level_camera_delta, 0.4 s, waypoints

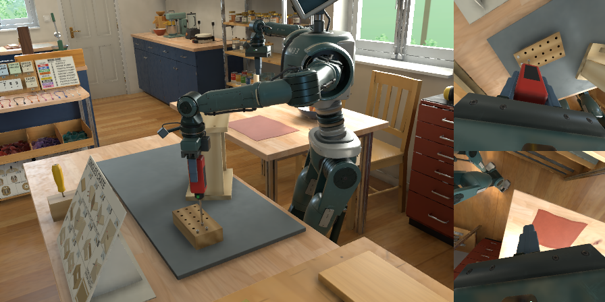R 130 387 1971, 0 100 0, -88 1 48, 0. L -115 503 1100, -1 100 0, 16 0 99, 42. Base. Camera 737, -2 37 93, 100 5 0

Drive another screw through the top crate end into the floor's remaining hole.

R500500500 L501426509500500500490 B500500500
